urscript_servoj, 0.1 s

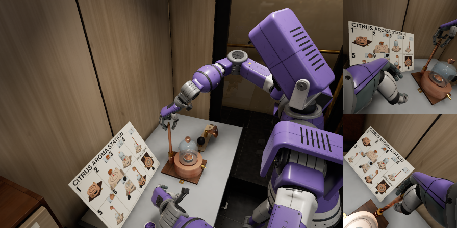R joints 115 33 -110 101 69 -55 59, 524 -55 1117, 0 -1 -100, 95 31 0, 20, tips 15 29 124, 24 64 125, 6 64 125, -10 40 66. L joints 16 74 -27 112 102 -29 16, 396 217 1013, -7 -71 -70, -100 9 0, 44, tips 15 -17 124, 24 -76 125, 6 -76 125, -10 -40 66. Torso joints 531. Base. Camera 139 681 1749, 37 -74 -55, -91 -41 -5
servoj([2.0142, 0.5796, -1.9160, 1.7600, 1.2048, -0.9520, 1.0339]) # right
rq_move(201) # right
set_thumb([0.015, 0.029, 0.124]) # right
set_index([0.024, 0.064, 0.125]) # right
set_middle([0.006, 0.064, 0.125]) # right
set_ring([-0.010, 0.040, 0.066]) # right
servoj([0.2806, 1.2870, -0.4694, 1.9555, 1.7842, -0.5062, 0.2877]) # left
rq_move(137) # left
set_thumb([0.015, -0.017, 0.124]) # left
set_index([0.024, -0.076, 0.125]) # left
set_middle([0.006, -0.076, 0.125]) # left
set_ring([-0.010, -0.040, 0.066]) # left
set_torso([0.531])
set_base([0.000, 0.000, 0.0000])

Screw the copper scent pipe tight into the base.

servoj([1.9792, 0.6352, -1.8836, 1.6781, 1.4862, -0.7782, 0.4236]) # right
set_index([0.024, 0.065, 0.125]) # right
set_ring([-0.010, 0.040, 0.065]) # right
servoj([0.2816, 1.2897, -0.4680, 1.9583, 1.7838, -0.5053, 0.2897]) # left
set_ring([-0.010, -0.041, 0.065]) # left
